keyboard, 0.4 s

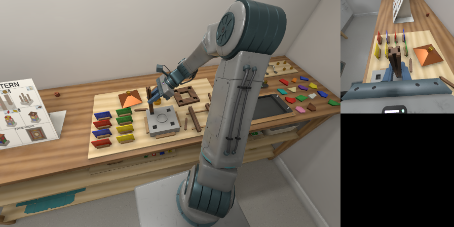R -95 524 502, -74 65 -17, -23 0 97, 19. Camera 682, 0 78 62, 100 0 0

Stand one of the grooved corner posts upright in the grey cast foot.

> f3 x11
